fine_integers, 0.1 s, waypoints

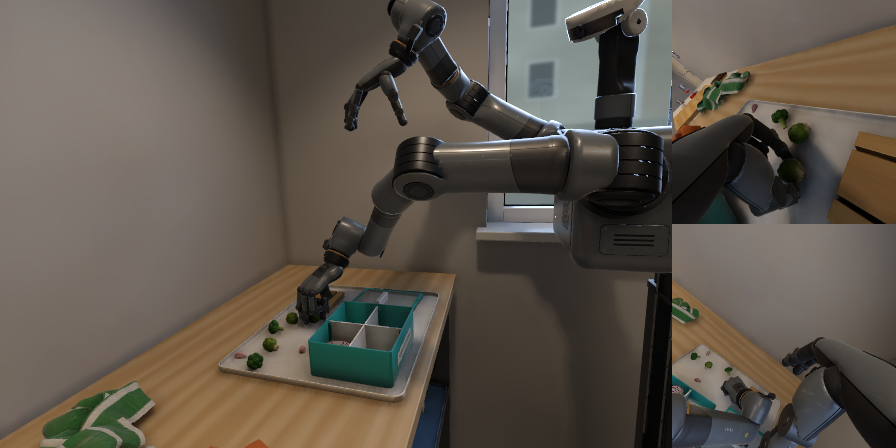R 503 51 477, 0 0 -100, 100 0 0, 96, tips 17 -13 122, 29 106 123, 6 107 125, -18 107 121. L 668 77 21, 0 -1 -100, -53 -85 0, 13, tips 17 -27 124, 26 -69 125, 6 -44 75, -13 -41 67. Base. Camera 271 928 427, 35 -92 -19, -94 -35 -6
50332,5114,47698,22212,22215,-6,9600,1684,-1271,12193,2906,10597,12349,560,10700,12461,-1797,10679,12108,66779,7719,2093,30128,-8682,70,1333,1665,-2660,12366,2553,-6927,12546,560,-4359,7455,-1313,-4051,6656,0,0,0

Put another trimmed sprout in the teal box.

50300,5140,47674,22213,22216,-5,9600,1682,-1267,12195,2905,10593,12350,560,10697,12462,-1797,10676,12109,66778,7656,2016,30217,-8577,-17,0,1687,-2872,12340,2555,-6444,12387,560,-4382,7348,-1323,-4058,6643,30,1,4
